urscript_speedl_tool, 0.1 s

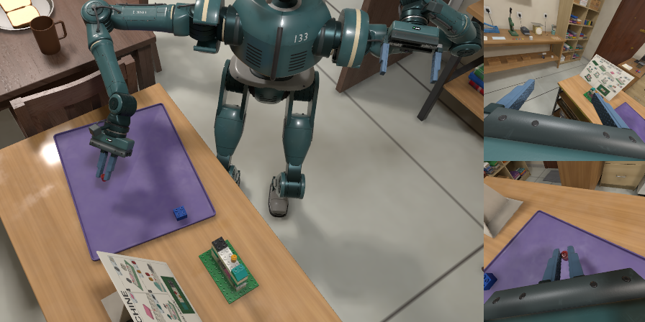R -326 1176 745, -27 69 -67, -93 0 37, 14. L 444 799 818, -16 36 -92, -99 -2 16, 110. Base. Camera 1264, 5 82 57, 100 -6 0

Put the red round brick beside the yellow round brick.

speedl(in_tool([0.078, -0.208, 0.032, 0.52, 0.01, -0.50]), a=5) # right
rq_move(254) # right
speedl(in_tool([0.000, 0.000, 0.000, 0.00, 0.00, 0.00]), a=5) # left
rq_move(0) # left
set_base([0.000, 0.000, 0.00])
